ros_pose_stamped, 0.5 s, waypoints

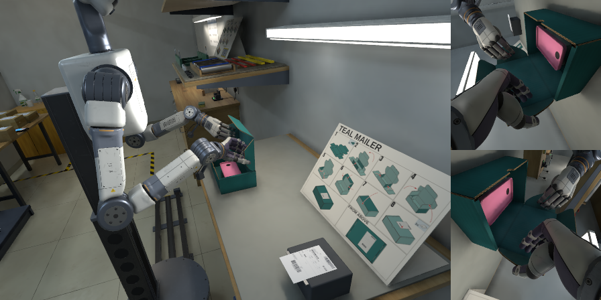R 468 -127 1061, 86 -3 -51, 3 100 0, 35, tips 15 3 124, 21 54 126, 4 54 126, -12 56 122, -28 55 109. L 478 87 1061, 86 -7 -51, 8 100 0, 37, tips 14 -3 124, 21 -55 126, 4 -55 126, -12 -57 122, -27 -59 110. Base. Camera 223 -959 1540, 18 87 -45, 96 -26 -11
right_pose: {position: {x: 0.4680, y: -0.1271, z: 1.0615}, orientation: {x: 0.014, y: 0.868, z: -0.011, w: 0.497}}
right_gripper: {position: 0.0351}
right_thumb: {thumb_x: 0.0147, thumb_y: 0.0035, thumb_z: 0.1241}
right_index: {index_x: 0.0209, index_y: 0.0537, index_z: 0.1260}
right_middle: {middle_x: 0.0040, middle_y: 0.0535, middle_z: 0.1256}
right_ring: {ring_x: -0.0123, ring_y: 0.0559, ring_z: 0.1222}
right_little: {little_x: -0.0281, little_y: 0.0549, little_z: 0.1092}
left_pose: {position: {x: 0.4784, y: 0.0873, z: 1.0613}, orientation: {x: 0.036, y: 0.869, z: -0.019, w: 0.494}}
left_gripper: {position: 0.0373}
left_thumb: {thumb_x: 0.0141, thumb_y: -0.0027, thumb_z: 0.1240}
left_index: {index_x: 0.0210, index_y: -0.0552, index_z: 0.1257}
left_middle: {middle_x: 0.0043, middle_y: -0.0547, middle_z: 0.1255}
left_ring: {ring_x: -0.0122, ring_y: -0.0570, ring_z: 0.1217}
left_little: {little_x: -0.0274, little_y: -0.0594, little_z: 0.1096}
base: {forward: 0.0000, left: 0.0000, turn_left: 0.000}

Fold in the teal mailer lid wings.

right_pose: {position: {x: 0.4610, y: -0.1108, z: 1.0603}, orientation: {x: 0.060, y: 0.866, z: -0.035, w: 0.495}}
right_gripper: {position: 0.0000}
right_thumb: {thumb_x: 0.0162, thumb_y: 0.0370, thumb_z: 0.1202}
right_index: {index_x: 0.0196, index_y: 0.0415, index_z: 0.1211}
right_middle: {middle_x: 0.0040, middle_y: 0.0451, middle_z: 0.1227}
right_ring: {ring_x: -0.0123, ring_y: 0.0471, ring_z: 0.1212}
right_little: {little_x: -0.0272, little_y: 0.0496, little_z: 0.1092}
left_pose: {position: {x: 0.4699, y: 0.0724, z: 1.0605}, orientation: {x: -0.011, y: 0.870, z: 0.004, w: 0.493}}
left_gripper: {position: 0.0026}
left_thumb: {thumb_x: 0.0164, thumb_y: -0.0306, thumb_z: 0.1221}
left_index: {index_x: 0.0200, index_y: -0.0449, index_z: 0.1215}
left_middle: {middle_x: 0.0043, middle_y: -0.0503, middle_z: 0.1232}
left_ring: {ring_x: -0.0122, ring_y: -0.0500, ring_z: 0.1217}
left_little: {little_x: -0.0274, little_y: -0.0514, little_z: 0.1096}
base: {forward: 0.0000, left: 0.0001, turn_left: 0.000}
